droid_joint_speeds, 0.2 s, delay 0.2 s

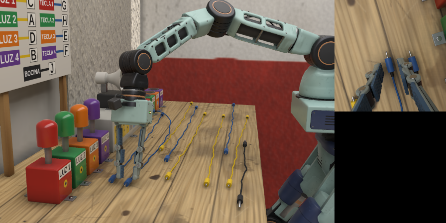R joints -5 71 53 66 -45 54 -32, 579 394 835, 1 27 -96, 100 -9 -1, 30. Torso joints 349. Base. Camera 353 1323 1205, 13 -97 -22, -99 -14 1

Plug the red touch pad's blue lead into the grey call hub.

[0.00, 0.01, 0.00, -0.01, 0.00, 0.00, 0.00, 0.79, 0.000, 0.000, 0.000, 0.00]
